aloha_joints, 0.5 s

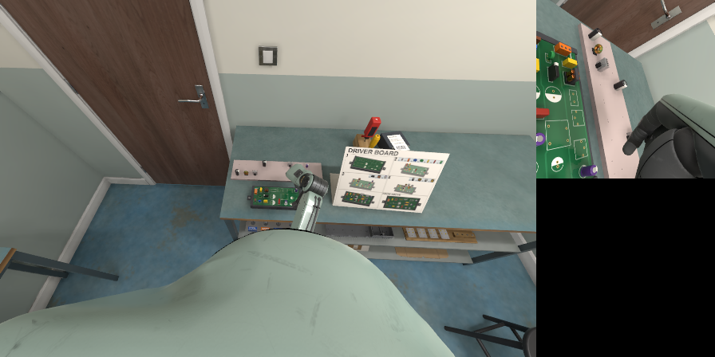R joints 8 5 96 24 -63 -68, 630 -5 96, 31 -23 -92, 65 76 3, 27, tips 19 25 149, 20 90 150, 8 52 90, -13 49 80. Torso joints 790. Base. Camera 98 16 936, 52 12 -84, 23 -97 0
[0.139, 0.090, 1.673, 0.413, -1.105, -1.188, 0.24, 0.019, 0.025, 0.149, 0.020, 0.090, 0.150, 0.008, 0.052, 0.090, -0.013, 0.049, 0.080, 0.790, 0.000, 0.000, 0.000]

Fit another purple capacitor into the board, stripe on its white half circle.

[0.138, 0.090, 1.674, 0.412, -1.104, -1.188, 0.10, 0.019, 0.034, 0.148, 0.020, 0.077, 0.149, 0.008, 0.052, 0.090, -0.013, 0.049, 0.079, 0.790, 0.000, 0.000, 0.001]
